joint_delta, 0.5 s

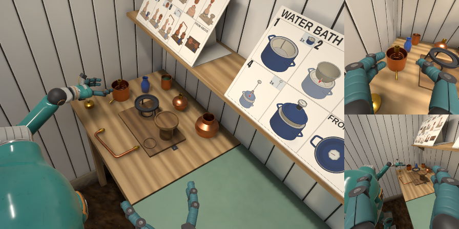R joints 49 60 51 129 -46 77 -87, 311 -222 415, 21 98 -6, 97 -22 -10, 126, tips 0 -75 146, 12 74 147, -12 74 147. L joints 7 39 44 134 35 -60 110, 467 522 137, 92 24 -32, 27 -96 3, 69, tips 0 44 145, 12 -43 146, -12 -43 146. Torso joints 377. Base. Camera 149 -467 966, 42 57 -71, 83 -55 5

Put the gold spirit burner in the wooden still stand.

Rt500500500i500500500m500500500 L472310463518242576490499t500500500i500500500m500500500 B500500500
